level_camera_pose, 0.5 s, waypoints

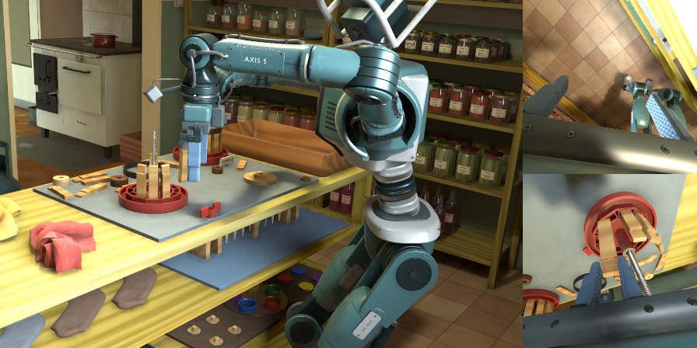R -176 453 1721, -39 90 18, -63 -12 -77, 24. L -98 346 1155, 0 100 0, 2 0 100, 110. Base. Camera 1446, 2 29 96, 100 -6 0
R456613680461590518437488423024 L475586539500600500502500600110 B500500500

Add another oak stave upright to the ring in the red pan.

R451621676453586518463500407023
